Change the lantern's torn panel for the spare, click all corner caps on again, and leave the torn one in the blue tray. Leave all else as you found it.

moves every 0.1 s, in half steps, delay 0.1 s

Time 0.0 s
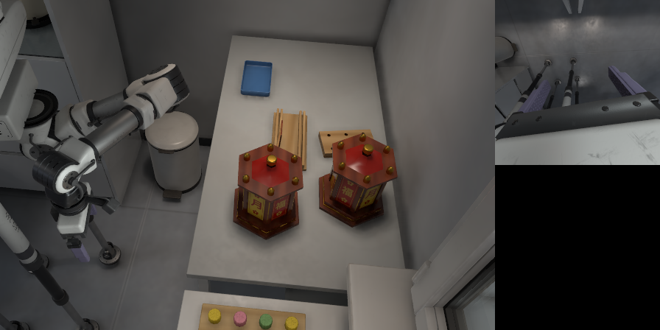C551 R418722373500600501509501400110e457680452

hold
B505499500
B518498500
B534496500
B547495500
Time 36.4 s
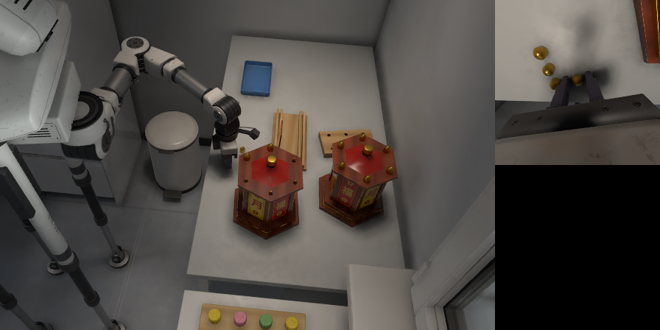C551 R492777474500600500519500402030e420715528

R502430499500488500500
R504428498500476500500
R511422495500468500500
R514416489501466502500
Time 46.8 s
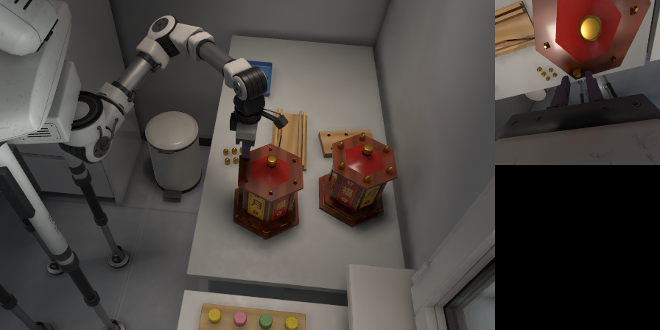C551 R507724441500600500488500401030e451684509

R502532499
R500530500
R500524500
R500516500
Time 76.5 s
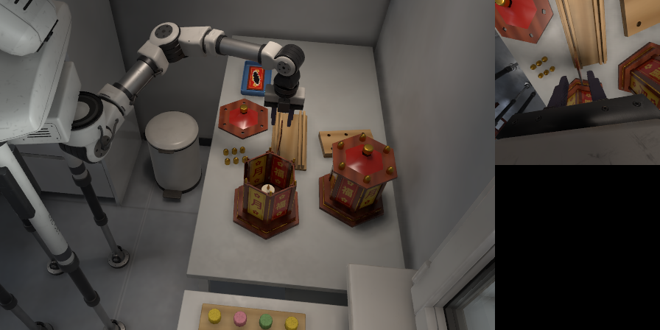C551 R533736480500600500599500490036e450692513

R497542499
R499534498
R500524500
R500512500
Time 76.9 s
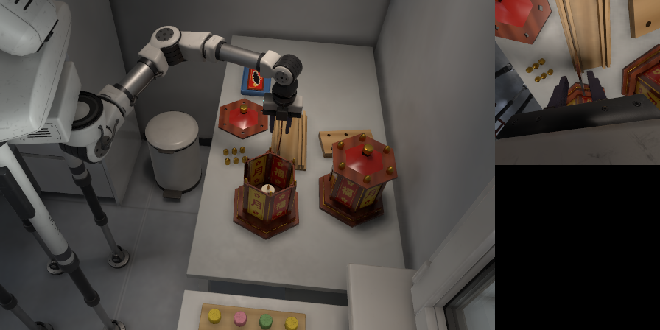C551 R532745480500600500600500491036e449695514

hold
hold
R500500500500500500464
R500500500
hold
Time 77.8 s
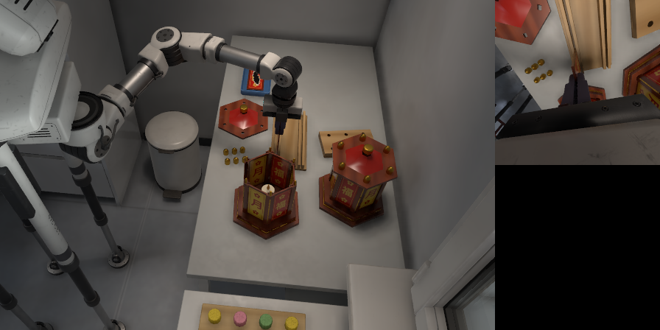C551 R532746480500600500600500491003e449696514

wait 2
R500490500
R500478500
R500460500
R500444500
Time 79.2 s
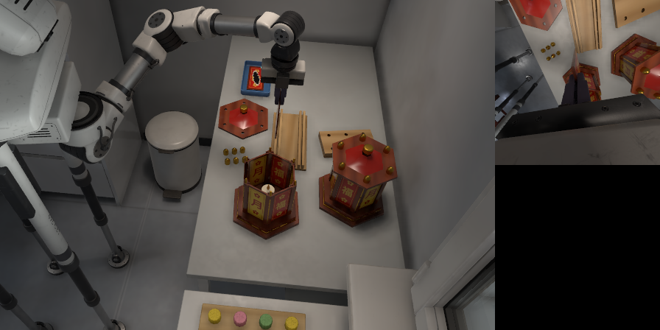C551 R528706472501600500600499494003e449678507

R460444426501496502500
R456454419
R454468413498498501500
R452482410498496501500
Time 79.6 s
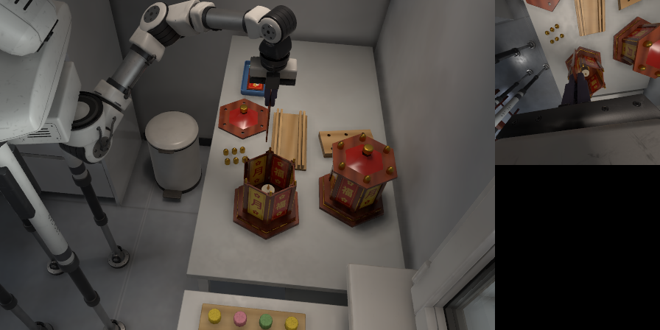C551 R520696458500600501600500495003e449670502

R450496411e514496487
R453508412500498500500e524512491
R461520428e522514494
R472528447
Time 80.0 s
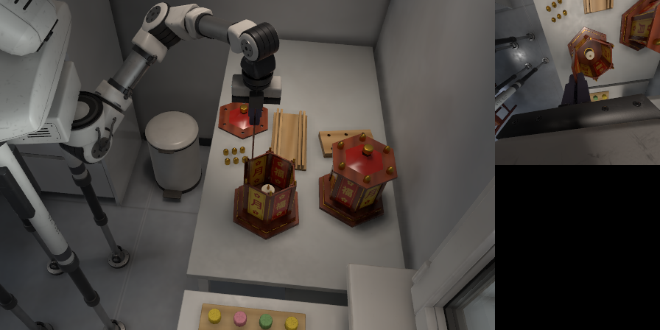C551 R509695437500600501600500498003e451668499

R484528472
R496524491
R500514500
hold
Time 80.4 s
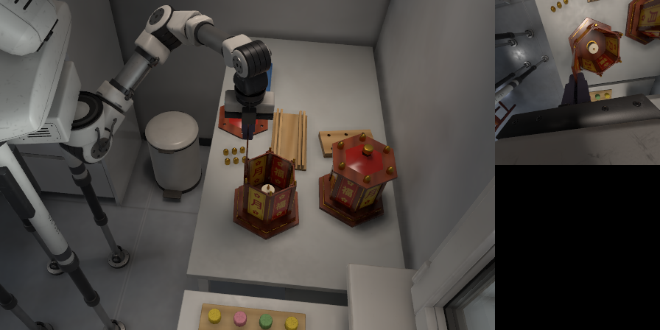C551 R507700432500600500600500498003e453670499

hold
hold
R500506500
R499514498500498500500
R499520498
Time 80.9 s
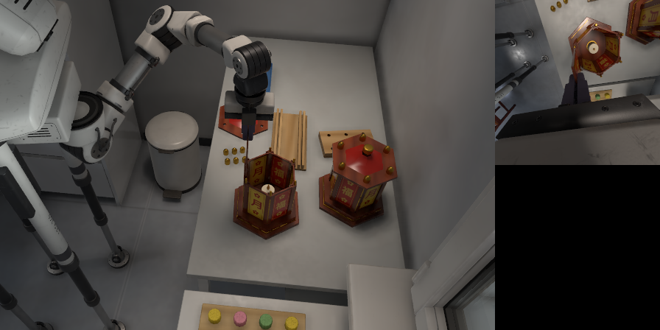C551 R506701432500600500600500498003e453671499

R500524500
R500522500
R500518500
hold
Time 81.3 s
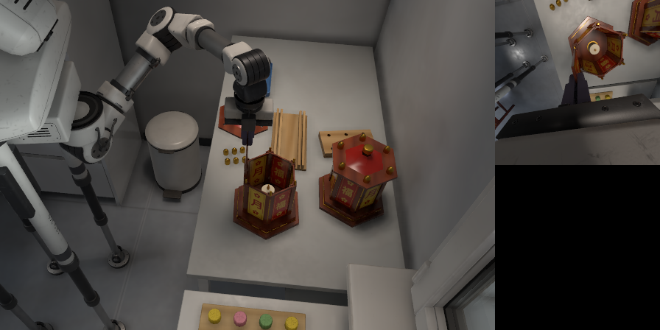C551 R506705432500600500600500499003e453672500

R500504500
R500500500
hold
R500502500
R500520500
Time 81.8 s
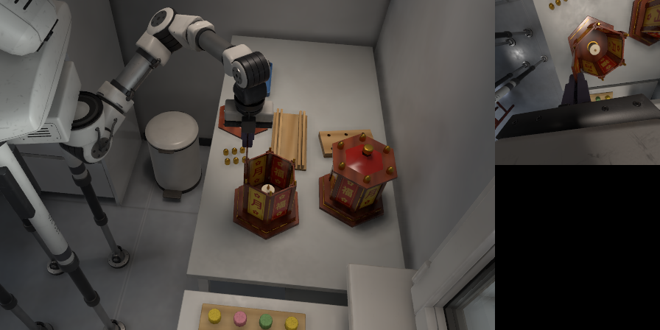C551 R506707432500600500600500499003e453673500

R500544500
R500568500
R500582500
R499590498
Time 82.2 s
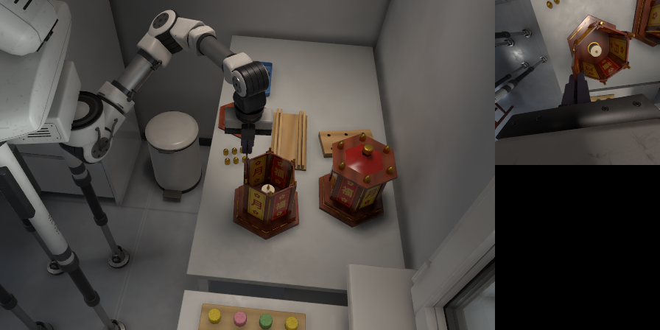C551 R507715432500600500600500499003e454676502

R499590498
R499576498
R500556500
R500540500
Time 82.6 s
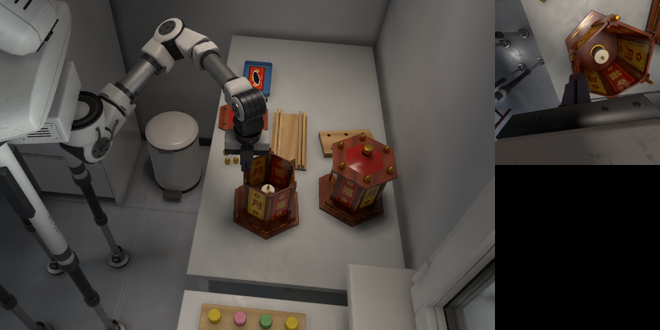C551 R507733431500600500600500499003e456684505

R500530500
R499520498
R500512500498500501521
R500506500
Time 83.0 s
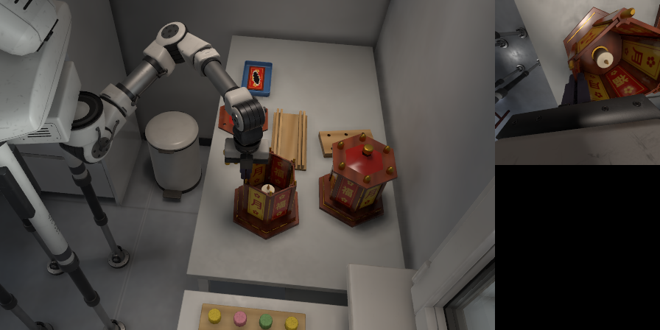C551 R507740432500600500600500499003e456687506

hold
hold
hold
hold
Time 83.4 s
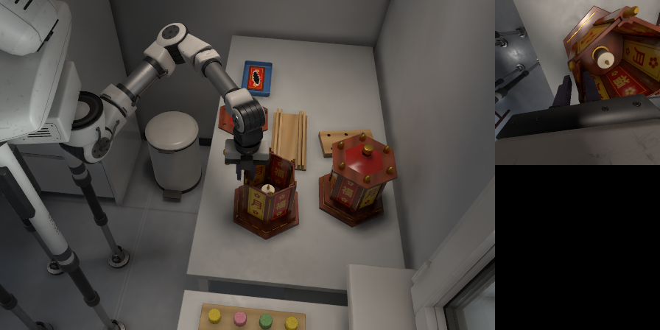C551 R507741431500600500600500499024e456688506

hold
hold
R500480500
R500462500
R498452501
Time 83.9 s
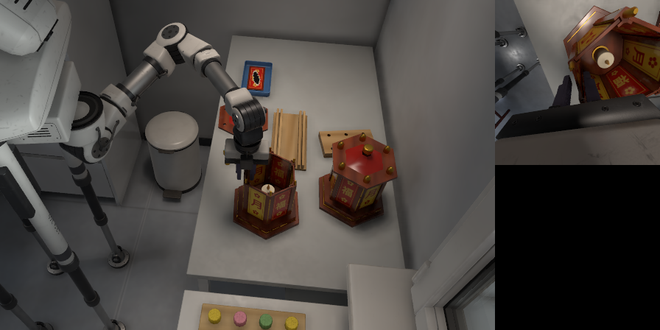C551 R507739431500600500600500499024e456687506

R498454505502502499520
R500462529
R501472557500500500500
R500488587
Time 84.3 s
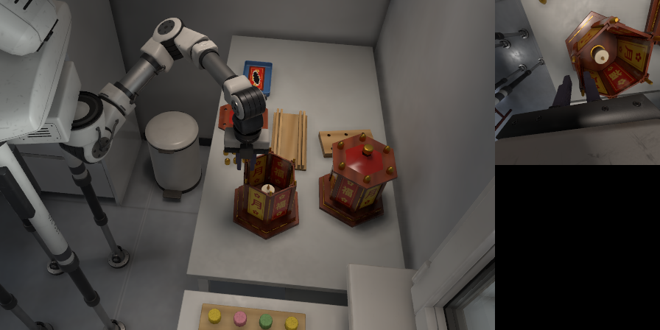C551 R506730434500600500600500498024e454683506

R498502606
R499512614
R497516614
R497520614
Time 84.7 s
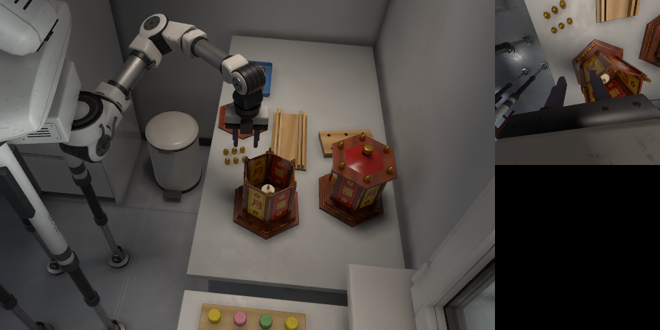C551 R506729454500600500600500498044e442687516

R499522614
R498526612
R498528612
R498532612502502499500
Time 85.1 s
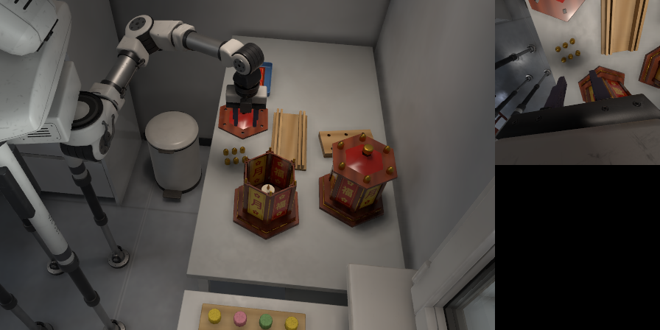C551 R505734478500600499600500498044e429694523

R497534610
R498536607
R498540607
R499546605
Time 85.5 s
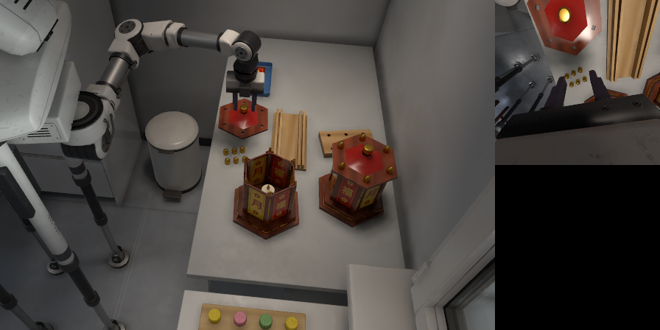C551 R505741501500600500600500497044e420700527

R499552598
R500558578
R500558555
R500548527
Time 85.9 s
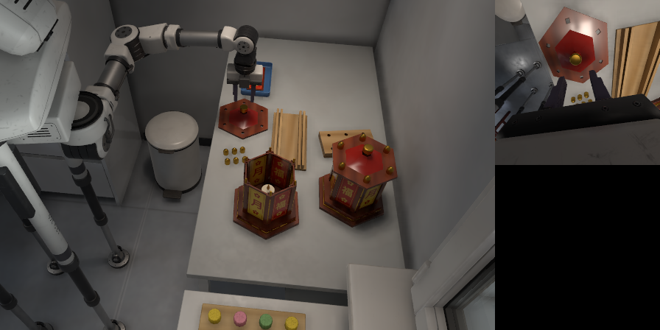C551 R504752521500600499600500497044e415706529

R500532509
R500516500
R499506498
hold
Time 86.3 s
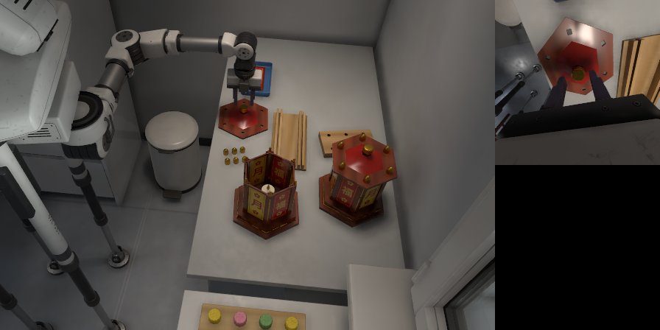C551 R504759525500600500600500497044e415710529

hold
R500518500
R501534497
R501534497
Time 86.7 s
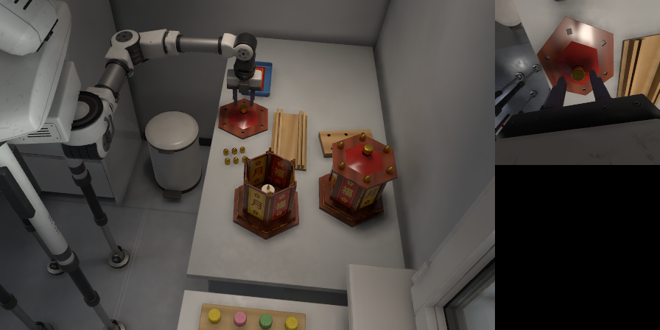C551 R504760525500600500600500497044e414710529

R499522498
R498512501
hold
hold
